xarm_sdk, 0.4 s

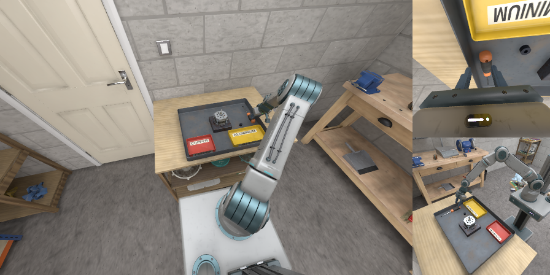R 630 -364 65, 43 -6 -90, 0 100 -7, 46. Base. Camera -6 135 754, 60 -13 -79, -21 -98 0
arm.set_servo_cartesian([630.0, -364.5, 65.3, -175.8, 25.3, -178.4])
arm.set_gripper_position(357)
base.move(0.0, 0.0, 0.0)

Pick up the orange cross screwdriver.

arm.set_servo_cartesian([629.5, -363.8, 61.4, -177.5, 25.3, -178.7])
arm.set_gripper_position(353)
base.move(-0.3, 0.0, 0.0)
